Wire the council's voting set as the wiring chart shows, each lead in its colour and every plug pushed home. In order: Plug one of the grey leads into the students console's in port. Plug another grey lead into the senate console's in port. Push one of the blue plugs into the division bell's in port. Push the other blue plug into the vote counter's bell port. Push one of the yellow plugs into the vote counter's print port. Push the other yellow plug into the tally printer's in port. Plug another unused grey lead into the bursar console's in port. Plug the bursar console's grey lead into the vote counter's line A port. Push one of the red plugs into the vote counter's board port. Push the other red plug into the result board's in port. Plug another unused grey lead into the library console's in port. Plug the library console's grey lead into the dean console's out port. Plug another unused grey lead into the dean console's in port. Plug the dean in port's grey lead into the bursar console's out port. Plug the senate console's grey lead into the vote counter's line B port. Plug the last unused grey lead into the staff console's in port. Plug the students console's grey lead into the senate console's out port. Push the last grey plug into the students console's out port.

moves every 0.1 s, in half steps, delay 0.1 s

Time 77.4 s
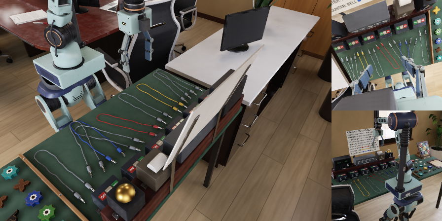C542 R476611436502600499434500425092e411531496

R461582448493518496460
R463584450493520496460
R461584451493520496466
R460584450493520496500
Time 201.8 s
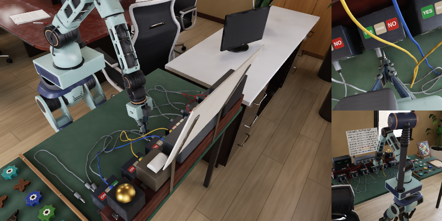C542 R483698430513598488434500424000e442556474

R499484504500500500523
R500488503
hold
R501498501500500500500
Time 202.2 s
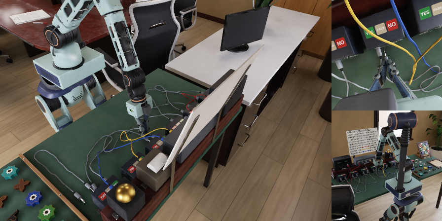C542 R483696431513598488434499425013e441554475

hold
hold
hold
hold
R492500506
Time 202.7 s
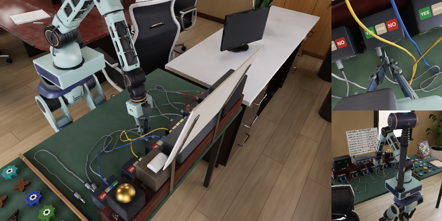C542 R483696431513598488434499425021e441554475

R485502513
R482502516
R485504513
R489518509
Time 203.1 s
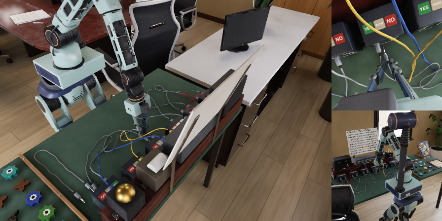C542 R480696433513598487434499425021e440553476

R494528503500502500500
R497520500
hold
hold
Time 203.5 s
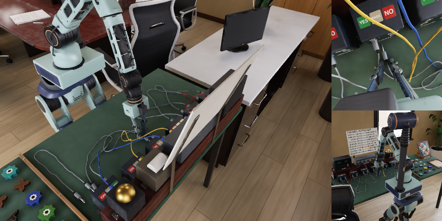C542 R479700434513598487434499425023e441555474

hold
R507502496
R514500489
R517500486
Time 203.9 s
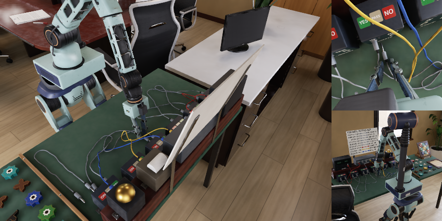C542 R479700433513598487434499425023e441555474

R514498486500500500477
R510498490
R504500496
hold
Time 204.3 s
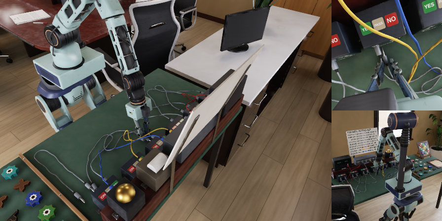C542 R482700431513598488434499425016e442556473

hold
hold
hold
R489500492
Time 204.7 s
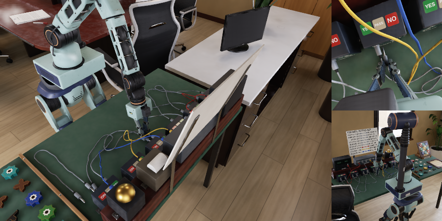C542 R482700431513598488434499425012e442556473

R477500486
R472500483
R476500488500500500510
R487500496500500500508
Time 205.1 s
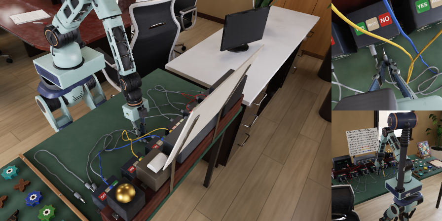C542 R478700429513598487434499425012e440556471

R494500500
hold
R500500500
R506500497
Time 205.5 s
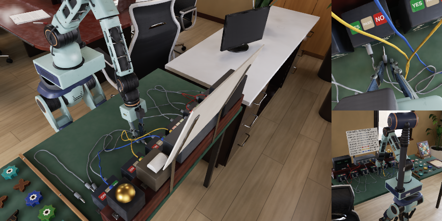C542 R476700429513598487434499425020e439555470

R511500494
R508502494
hold
hold
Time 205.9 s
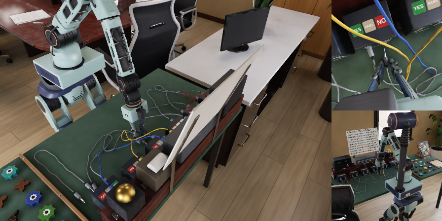C542 R478700428513598487434499425021e440556470

R500500500500500500479
hold
hold
hold
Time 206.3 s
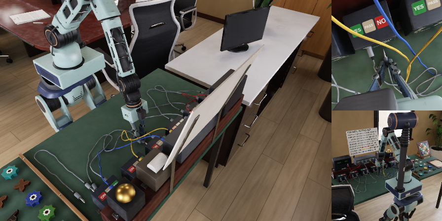C542 R478700428513598487434499425013e440556470

hold
hold
hold
hold
R493474513
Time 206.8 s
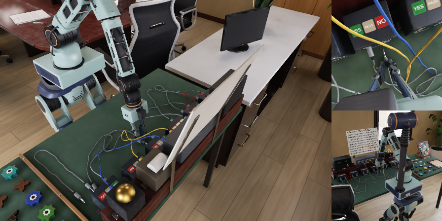C542 R478700428513598487434499425012e440556470

R490446524500498500500
R505420532500496500500e477450564
R527412535e481456574
R556416529500496503500
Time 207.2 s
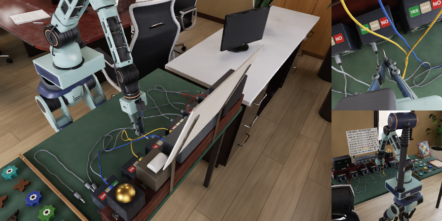C542 R477689432514598487435500424012e436548478

R575428517499496501500
R592440503500496500500
R595454492
R583472481500498500500
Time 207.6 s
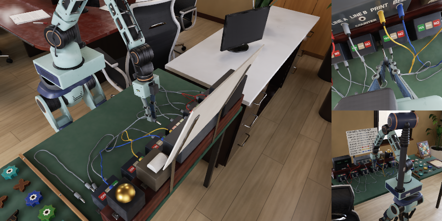C542 R493673436514598488437499423012e436545488

R565484474
R545492477
R527496481
R515500487
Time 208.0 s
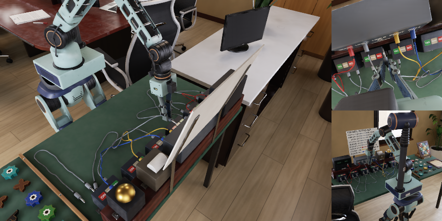C542 R507668432513598488437499422012e443551487

R510500493
hold
hold
hold
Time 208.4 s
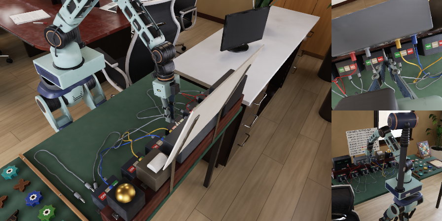C542 R510668430514598488437499422012e444552486

hold
hold
hold
R506500494
R511500489501500499500
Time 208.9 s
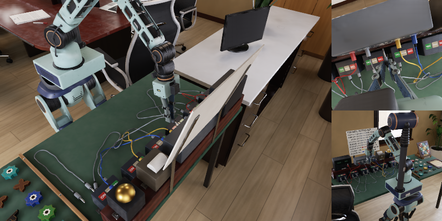C542 R510668430514598488437499422012e444552486

R515500487
R520500486
R524500481
R529500476
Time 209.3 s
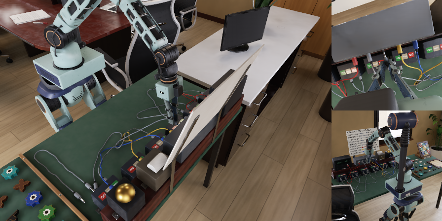C542 R514668426514598488437500422012e446555484

R532500473
R535500473
R534500474
hold
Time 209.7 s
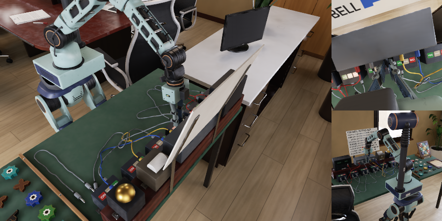C542 R518668423512599490437500422012e449560480

R511500491
R504500496
R503498497
hold
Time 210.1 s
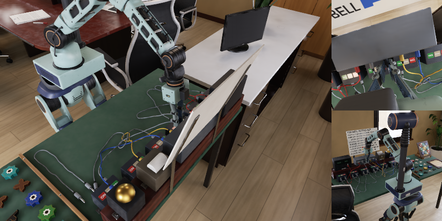C542 R518668423513599489438500422012e449560480

hold
R501498499
R499498501499500499510
R499498501499500499509
hold
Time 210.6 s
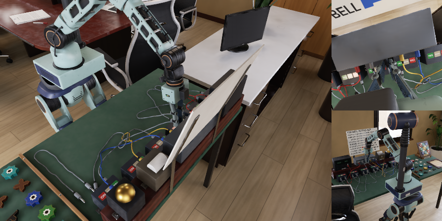C542 R518668423514598489438500422019e449559481

hold
R497498500
R496482501
R493464502
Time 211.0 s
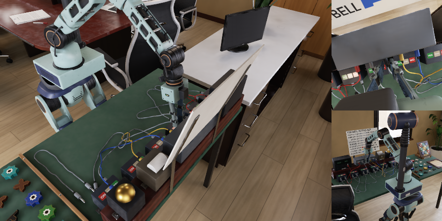C542 R518667423514598488438500422022e448559481

R476462490
R454470475
R432478458
R417486450500502500500
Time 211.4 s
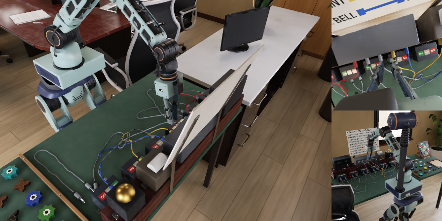C542 R510660420514598488437500422022e443554481

R412494445500504500500
R410498446501504501500e467482482
R412502445501504501500
R412506445500506500500
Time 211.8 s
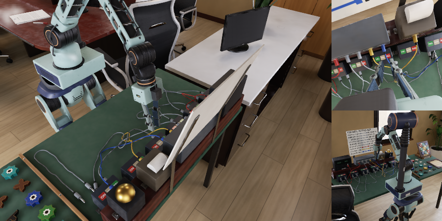C542 R491659408514598488436500423022e434548477

R412510445
R413512446499504501500
R414516445500506503500
R416518446501506501500
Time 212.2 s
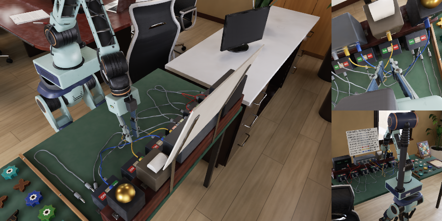C542 R469662394514598487432500426022e426546469

R414524445500504500500
R416526443499504501500
R420532444499504501500
R422538446500504500500
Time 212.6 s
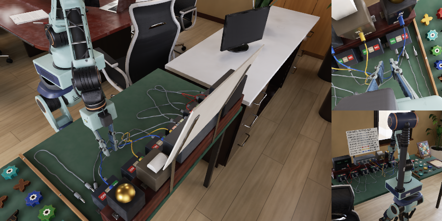C542 R452667383513598487430500428022e421548462

R424544449
R430550451499502501500
R446552458
R460550467
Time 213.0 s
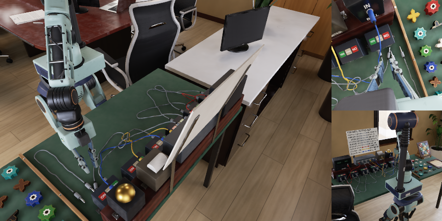C542 R436677372512598487429499430022e416554451

R473542476
R486530486499500499500
R494516494
hold
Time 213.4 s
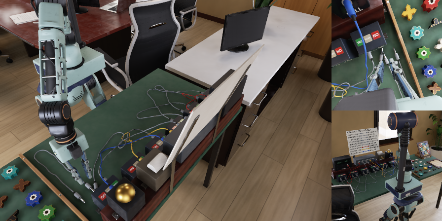C542 R431685367512598487429500430022e413560443

hold
hold
R497514506500496500496
R496530510500490500500
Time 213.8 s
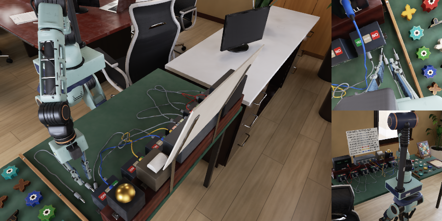C542 R431685367513598487429499429021e413560443

R496544510500486500500e500518486
R496548507499484501500e500524480
R497546503499490501500e497524480
R499542501e498524482
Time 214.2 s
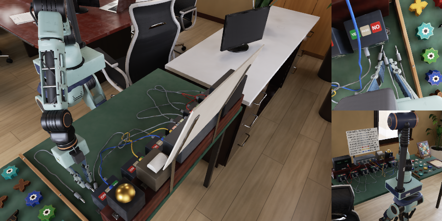C542 R430695369513598488437499422018e413564440

R503526500e501516487
R501510499e501506496
hold
R499502501
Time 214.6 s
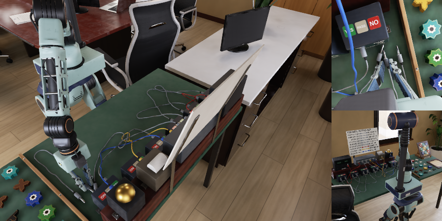C542 R430700369513598487437498422018e413568437

R499502501500500500482
hold
hold
hold
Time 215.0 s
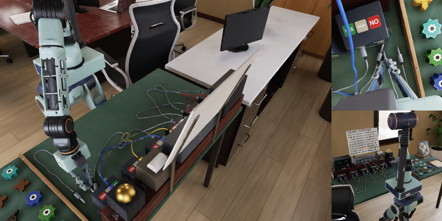C542 R430700369513598487437498422013e413568437

hold
hold
hold
hold
R494478509
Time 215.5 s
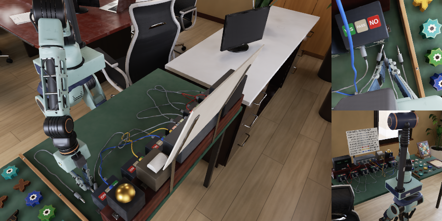C542 R430700369513598487437498422012e412568437

R490454521
R491432538
R494426555
R504436573
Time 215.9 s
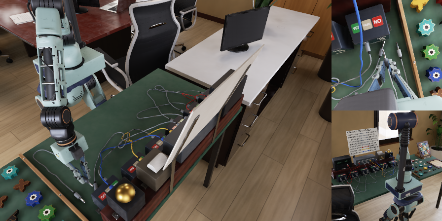C542 R428692374513598487437498422012e411560443

R518456585
R535482584
R551502583
R562520571
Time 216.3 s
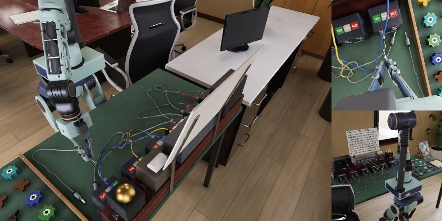C542 R432682391513598487437498422012e411547457

R570532560
R576540546
R578542534
R568536522501500499500
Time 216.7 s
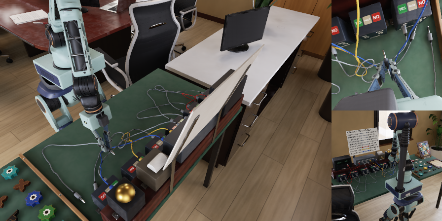C542 R447688405513598487437498422012e420548461

R557526511
R540514497
R527504490
R515498487
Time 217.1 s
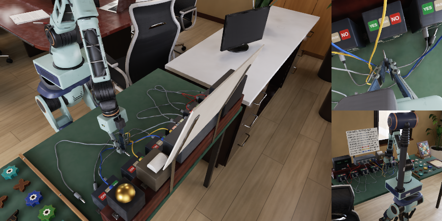C542 R460694407513598488437499422012e428554460

R507500493
R503500497
R501500499
hold
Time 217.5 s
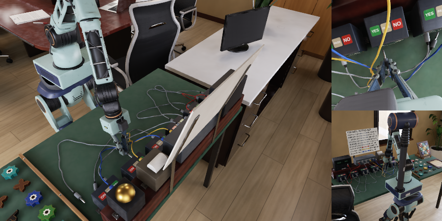C542 R462694406514598488437499422012e429555460

hold
R504500499
R510498493500498500500
R514498489
